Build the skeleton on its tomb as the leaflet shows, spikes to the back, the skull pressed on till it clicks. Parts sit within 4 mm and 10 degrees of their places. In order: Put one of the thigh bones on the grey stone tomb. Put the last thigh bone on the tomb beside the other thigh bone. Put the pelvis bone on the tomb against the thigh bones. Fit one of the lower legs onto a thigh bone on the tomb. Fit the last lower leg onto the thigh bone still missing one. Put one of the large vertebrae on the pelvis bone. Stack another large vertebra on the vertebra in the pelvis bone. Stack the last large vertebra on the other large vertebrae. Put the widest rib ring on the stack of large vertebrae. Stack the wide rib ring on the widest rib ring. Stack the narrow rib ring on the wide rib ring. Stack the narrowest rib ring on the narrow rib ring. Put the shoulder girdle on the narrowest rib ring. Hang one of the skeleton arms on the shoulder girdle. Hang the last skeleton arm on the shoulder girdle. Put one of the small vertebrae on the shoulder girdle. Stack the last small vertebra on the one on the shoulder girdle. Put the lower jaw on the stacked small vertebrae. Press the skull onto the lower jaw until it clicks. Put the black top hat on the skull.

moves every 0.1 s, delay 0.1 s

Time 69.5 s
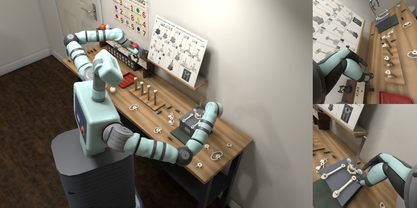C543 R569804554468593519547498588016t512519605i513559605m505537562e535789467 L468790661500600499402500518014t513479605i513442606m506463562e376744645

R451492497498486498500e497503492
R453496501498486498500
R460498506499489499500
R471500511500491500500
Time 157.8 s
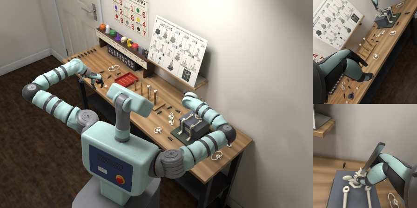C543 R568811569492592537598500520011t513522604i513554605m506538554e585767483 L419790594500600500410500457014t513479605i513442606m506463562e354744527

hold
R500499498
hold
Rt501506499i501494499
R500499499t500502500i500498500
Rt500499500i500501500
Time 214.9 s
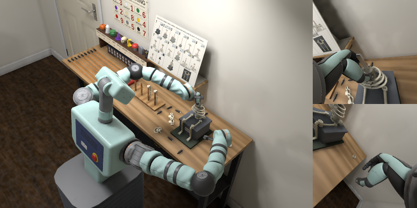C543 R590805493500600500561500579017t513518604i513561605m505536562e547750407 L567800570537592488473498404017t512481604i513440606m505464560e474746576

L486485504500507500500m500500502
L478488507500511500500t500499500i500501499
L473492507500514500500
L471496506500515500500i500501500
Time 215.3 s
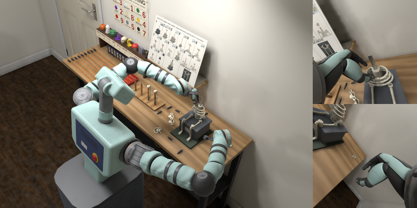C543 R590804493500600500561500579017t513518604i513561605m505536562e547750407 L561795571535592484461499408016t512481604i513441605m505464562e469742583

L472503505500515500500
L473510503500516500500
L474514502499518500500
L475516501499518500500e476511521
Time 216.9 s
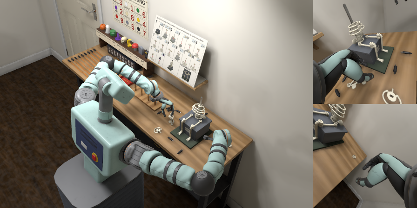C543 R590804493500600500561500579017t513518604i513561605m505536562e547750407 L520827572502591460400500494015t513480604i513441606m505464562e431762613

L478522498500517500500
L479521498500516500500
L482517498500512499500
L487512499500508499500
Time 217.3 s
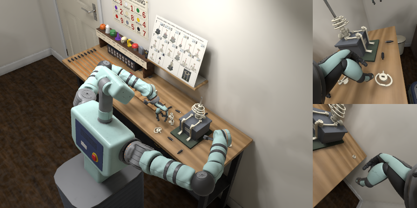C543 R590804493500600500561500579017t513518604i513561605m505536562e547750407 L512836572494591460401500515015t513480604i513441606m505464562e427770614

L493506499500504500500
hold
hold
L499498500
hold
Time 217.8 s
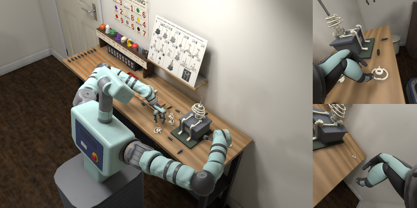C543 R590804493500600500561500579017t513518604i513561605m505536562e547750407 L510838571492591460402500520015t513480604i513441606m505464562e425774614

hold
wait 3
L498503493500501500500
L496508487
L495510485
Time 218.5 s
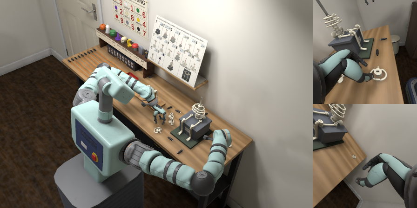C543 R590804493500600500561500579017t513518604i513561605m505536562e547750407 L509840569492591460402500521015t513480604i513441606m505464562e425774614

L496511485
L497511490e507504498
L497511495
L498509498
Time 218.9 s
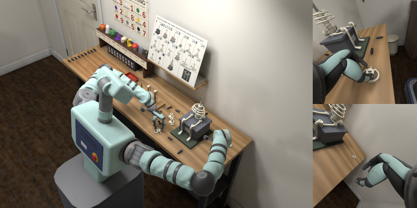C543 R590804493500600500561500579017t513518604i513561605m505536562e547750407 L508845564492591460402500521015t513480604i513441606m505464562e427776613

L499507499
hold
L499500500
Lt500498500i500504500
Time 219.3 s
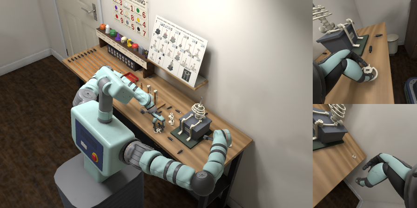C543 R590804493500600500561500579017t513518604i513561605m505536562e547750407 L508848564492591460402500521015t513480604i513441606m505464562e428778613

Lt500501500i500506500
Lt500501500i500506500
Li501506500
Lt500497500i500503499
Lt500494499i500503498m500500498
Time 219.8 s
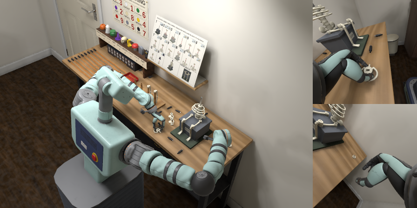C543 R590804493500600500561500579017t513518604i513561605m505536562e547750407 L508848564492591460402500521013t513481604i513446606m505464562e428778613

Li500502499
Lt500494499i500504499m500500497
Li501505499m500500497
hold
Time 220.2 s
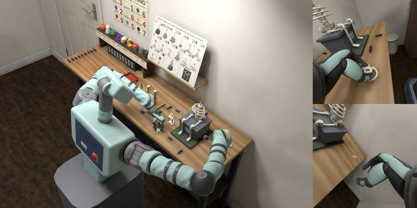C543 R590804493500600500561500579017t513518604i513561605m505536562e547750407 L508848564492591460402500521012t513479604i513446605m506463559e428778613

hold
L500490500500498500500
L503481500500496500500
L508476502500492500500
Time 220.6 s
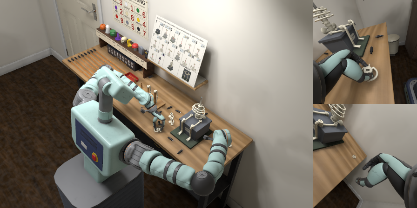C543 R590804493500600500561500579017t513518604i513561605m505536562e547750407 L509844564493591460402500518012t513479604i513446605m506463558e428775613

L514472503500487500500
L517470503500484500500
L518470503500484500500
L518470503500483500500
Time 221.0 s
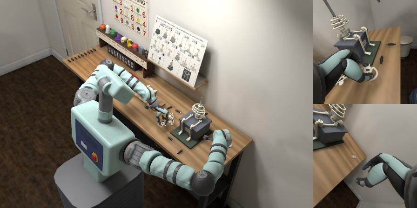C543 R590804493500600500561500579017t513518604i513561605m505536562e547750407 L516834566500591459400500499012t513479604i513446605m506463558e430767613

L517471503500482500500
L517472503500483500500
L517473503500483500500
L517474503500482500500
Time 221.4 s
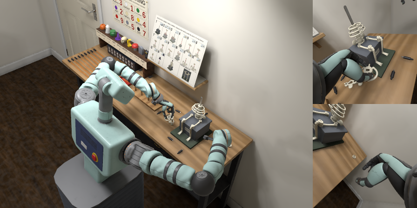C543 R590804493500600500561500579017t513518604i513561605m505536562e547750407 L526820568512592461405499469012t513479604i513446605m506463558e435760611

L516474503500482500500
L516474503500483499500
L516474503500483499500
L516475503500483500500
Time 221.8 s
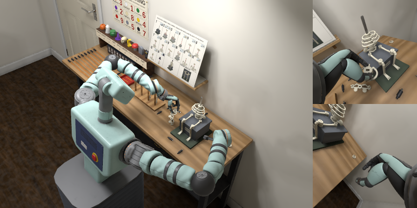C543 R590804493500600500561500579017t513518604i513561605m505536562e547750407 L534809569522591466417499445012t513479604i513446605m506463558e441754608

L516474503500483500500e519481487
L516474502500483500500e519479485
L516474503500483500500
L517473503500483500500
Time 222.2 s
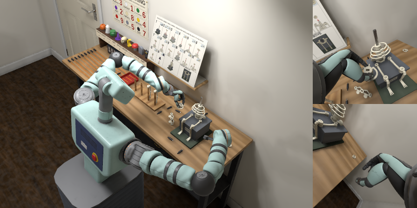C543 R590804493500600500561500579017t513518604i513561605m505536562e547750407 L541799570529591471431499427012t513479604i513446605m506463558e447747604

L518474503500483500500
L520473503501483500500
L521473503501483500500t501494499m500500499
L522474504500483499500t501493499i501506499m500500498
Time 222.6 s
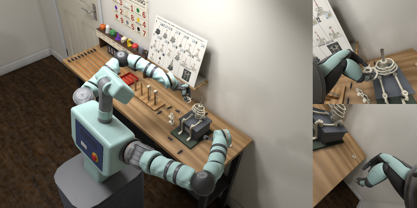C543 R590804493500600500561500579017t513518604i513561605m505536562e547750407 L551788572535591480453498412012t513479604i513446605m506463558e456740595

L522476504500485499500i501507499
L518482503501489500500i501508498m500500498
L514489503501492499500m500499498
L507494502500496499500
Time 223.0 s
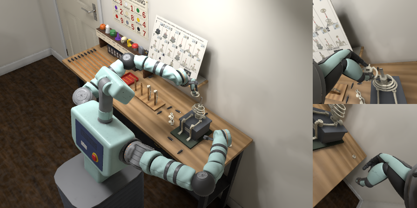C543 R590804493500600500561500579017t513518604i513561605m505536562e547750407 L560779574538592487472498404011t513479605i513447606m506463556e465736584

hold
Li500505499
Lt500495499i500504499m500500501
hold
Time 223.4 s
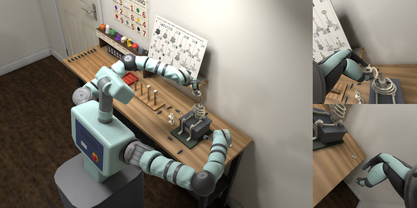C543 R590804493500600500561500579017t513518604i513561605m505536562e547750407 L562779574539591488474498403012t513479605i513447606m506462554e467736581

Lm500501502
hold
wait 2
L506499494501500500500
L513500489
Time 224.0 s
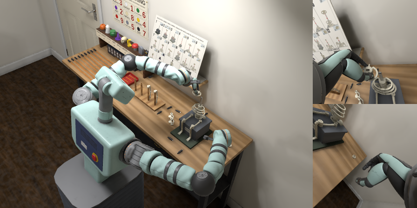C543 R590804493500600500561500579017t513518604i513561605m505536562e547750407 L562779574539591488474499403012t513479605i513446606m506463556e469736580

L512501489501501500500
L508503492
L503504496
L499503500
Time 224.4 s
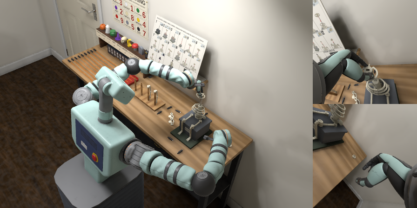C543 R590805493500600500561500579017t513518604i513561605m505536562e547750407 L567780570538592489473500404012t513479605i513446606m506463556e472738576

L498503500
L498503500
L498503499
L498502499
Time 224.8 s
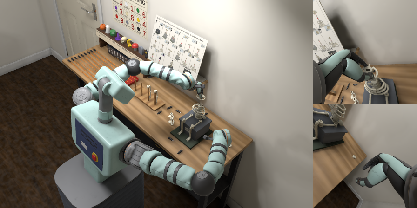C543 R590804493500600500561500579017t513518604i513561605m505536562e547750407 L568782570539592489473500404012t513479605i513446606m506463556e473739576

L498501500
hold
hold
hold
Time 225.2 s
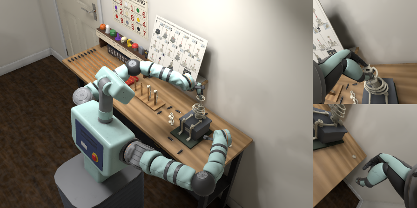C543 R590804493500600500561500579017t513518604i513561605m505536562e547750407 L568784570539592489473500404012t513479605i513446606m506463556e473740576

hold
L499508500
L499519500
L498524500
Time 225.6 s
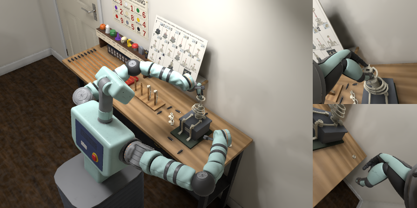C543 R590804493500600500561500579017t513518604i513561605m505536562e547750407 L568785570539592489473500404012t513479605i513446606m506463556e473741576

L498525500
L498520500
L498512500
L498505500
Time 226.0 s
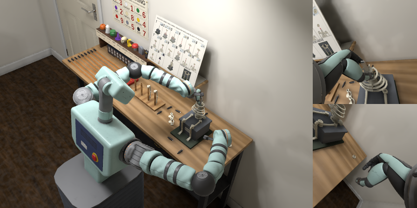C543 R590804493500600500561500579017t513518604i513561605m505536562e547750407 L568796570539592489473500404012t513479605i513446606m506463556e474746577

hold
hold
hold
Lt500498499i501502499
Lt500499500i500500501
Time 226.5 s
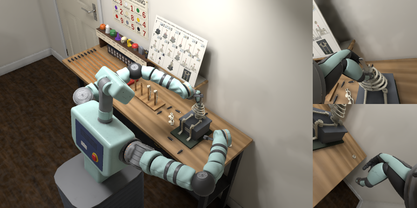C543 R590804493500600500561500579017t513518604i513561605m505536562e547750407 L568798570539592489473500404012t513479605i513446606m506463556e474747577

Lt500501500i500499500
Lt500502500i499499500
Lt500503500i500498499
Lt500503500i500497500
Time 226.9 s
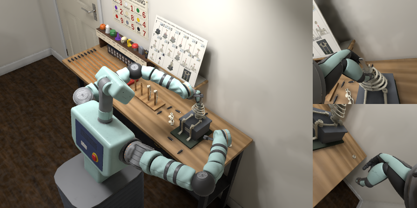C543 R590804493500600500561500579017t513518604i513561605m505536562e547750407 L568798570539592489473500404014t513481605i512445606m506463557e474747577

Lt500503500i500497500
Lt500503500
L497495500500501500500t500503500
L496488500500502500500t500504500e499492499
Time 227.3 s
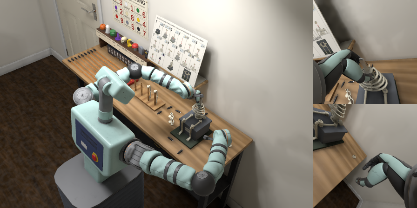C543 R590804493500600500561500579017t513518604i513561605m505536562e547750407 L568798570539592489473500404017t513482604i513442606m506463557e474747577

L489484503500504500500t500502500e492489508
L478484506501508500500t500498500i500499500m500500502e481489522
L472489509500510500500i500498500e476492528
L473495510500510501500e475495526
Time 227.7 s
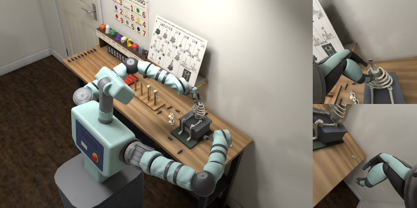C543 R590805493500600500561500579017t513518604i513561605m505536562e547750407 L562792571538592486464501407019t513484604i513441606m506463557e469742582

L474504511500511501500m500500502
L475513512500513501500m500500504
L476520515500515501500
L477525516500517501500
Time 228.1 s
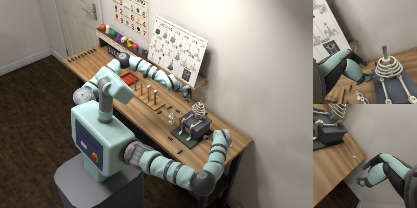C543 R590804493500600500561500579017t513518604i513561605m505536562e547750407 L551796576534592480448501415018t513482604i513440606m506464561e458742595

L478528517500518500500
L480530517500518500500
L481531516500518501500
L482531515500518500500
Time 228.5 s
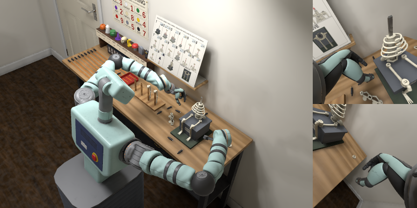C543 R590804493500600500561500579017t513518604i513561605m505536562e547750407 L542809584526592472426501433018t513482604i513440606m506464562e446752606

L483532516499518500500
L483534516500518500500e487517507
L482535517500517500500e487518506
L481535517500517500500e489522505
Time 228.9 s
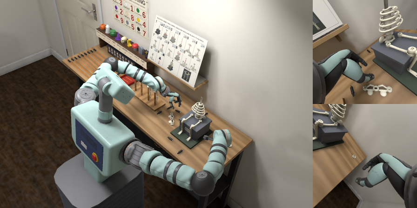C543 R590804493500600500561500579017t513518604i513561605m505536562e547750407 L534825591517593466411500455018t513482604i513440606m506464562e437761611

L483530515501515500500
L487522511501510500500
L492514506500506500500
L496505502
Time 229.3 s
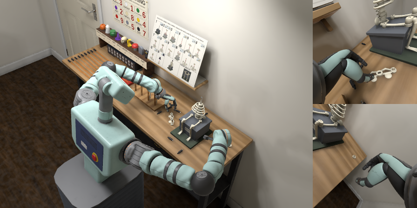C543 R590804494500600500561500579017t513518604i513561605m505536562e547750407 L528838597510593464404500473018t513482604i513440606m506464562e432770613

hold
hold
hold
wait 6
L500503493
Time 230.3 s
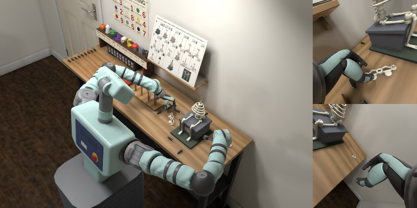C543 R590804493500600500561500579017t513518604i513561605m505536562e547750407 L528838597510593464403500474018t513482604i513440606m506464562e432772613

L502508487
L503511485
L503512486
L501512490
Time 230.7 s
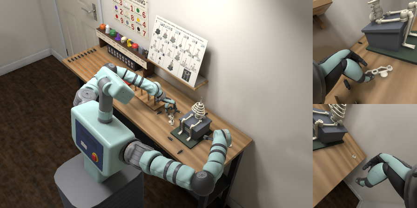C543 R590804493500600500561500579017t513518604i513561605m505536562e547750407 L529842593510593464403500474018t513482604i513440606m506464562e434773612

L499511495
L499509498
L499507499
L498503499
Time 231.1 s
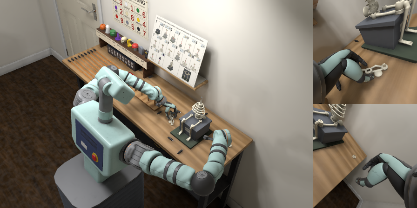C543 R590804493500600500561500579017t513518604i513561605m505536562e547750407 L530847590510593464403500474018t513482604i513440606m506464562e436776611

hold
hold
Lt500497500i500505499
Lt499495500i500507499
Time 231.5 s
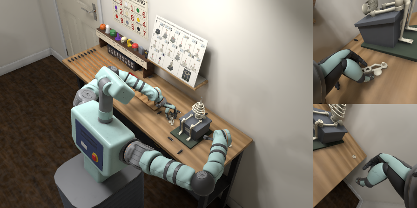C543 R590804493500600500561500579017t513518604i513561605m505536562e547750407 L529849590510593464403500474017t513482604i513441606m506464562e436777611

Li500506500
L499499500t500496500i500504500
Lt500496500i500504500
Lt500496500i500505500
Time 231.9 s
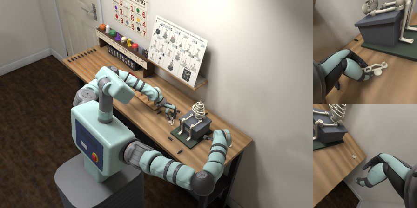C543 R590804493500600500561500579017t513518604i513561605m505536562e547750407 L530849590510593464403500474010t513477604i513446605m506463562e436777611

Lt500498500i500503500
Lt501497499i501504499
Lt501494498i501506497m500500497
hold
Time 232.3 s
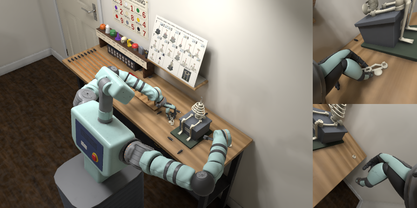C543 R590804493500600500561500579017t513518604i513561605m505536562e547750407 L530849590510593464403500474008t513476605i513448606m506463562e436777611

Lt500492498i501507498
Lm500500497
hold
L498497499500501500500m500500497
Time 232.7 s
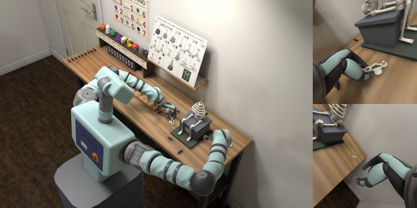C543 R590804493500600500561500579017t513518604i513561605m505536562e547750407 L530849590510593464403500474007t513475604i513449605m506463558e436777611

L496491499500503500500
L494486498500505500500m500500497
L487488497500509500500
L481491495500514500500
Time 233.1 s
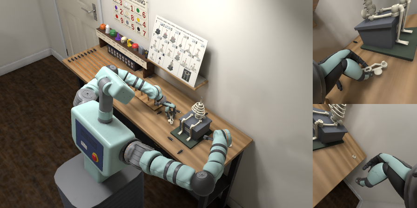C543 R590804493500600500561500579017t513518604i513561605m505536562e547750407 L527845589506593463402500482007t513475604i513449605m506463555e434775612

L479492494500517500500
L479493494500518500500
L479495494500519500500
L479496494500519500500
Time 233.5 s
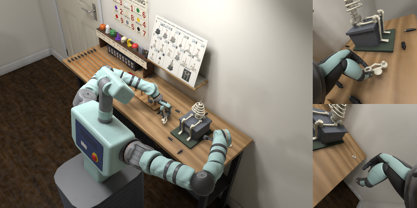C543 R590804493500600500561500579017t513518604i513561605m505536562e547750407 L519843587498593463400500506007t513475604i513449605m506463554e428778613

L480496494499518500500
L480496494499518501500
L479497494500519501500e497502500
L478497494500519500500
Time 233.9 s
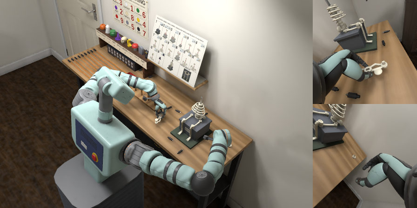C543 R590804493500600500561500579017t513518604i513561605m505536562e547750407 L510841584487593465406500533007t513475604i513449605m506463554e424781613

L478498494500517500500
L479499494500515501500
L484499495500512501500
L489500497500508500500
